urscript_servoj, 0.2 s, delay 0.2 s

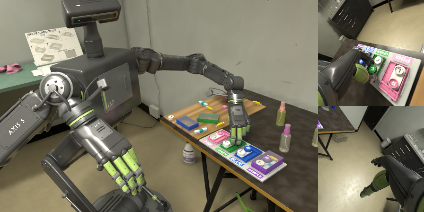R joints 47 75 -12 131 77 -98 43, 381 -328 249, 0 0 -100, 100 0 0, 96, tips 15 -12 123, 21 106 124, 4 106 125, -13 107 122, -28 104 102. L joints 59 60 -67 101 91 -55 -27, 476 223 34, 0 0 -100, -50 87 0, 34, tips 15 -22 124, 24 -72 126, 6 -71 125, -9 -40 63, -21 -40 56. Torso joints 300. Base. Camera 709 -628 620, -51 74 -44, 84 53 -8
servoj([0.8119, 1.3065, -0.2053, 2.2785, 1.3513, -1.7147, 0.7418]) # right
rq_move(0) # right
set_thumb([0.015, -0.012, 0.123]) # right
set_index([0.021, 0.106, 0.124]) # right
set_middle([0.004, 0.106, 0.125]) # right
set_ring([-0.013, 0.107, 0.122]) # right
set_little([-0.028, 0.104, 0.102]) # right
servoj([1.0343, 1.0505, -1.1677, 1.7613, 1.5860, -0.9577, -0.4792]) # left
rq_move(165) # left
set_thumb([0.015, -0.022, 0.124]) # left
set_index([0.024, -0.072, 0.126]) # left
set_middle([0.006, -0.071, 0.125]) # left
set_ring([-0.009, -0.040, 0.063]) # left
set_little([-0.021, -0.040, 0.056]) # left
set_torso([0.300])
set_base([0.000, 0.000, 0.0000])

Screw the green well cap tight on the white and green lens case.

servoj([0.8160, 1.3046, -0.2066, 2.2771, 1.3519, -1.7178, 0.7413]) # right
servoj([0.9428, 1.0782, -1.1020, 1.9587, 1.0898, -0.9680, 0.3106]) # left
rq_move(166) # left
set_index([0.023, -0.071, 0.126]) # left
set_middle([0.006, -0.070, 0.125]) # left
set_ring([-0.010, -0.040, 0.065]) # left
set_little([-0.021, -0.039, 0.059]) # left
set_base([0.000, 0.000, -0.0001])
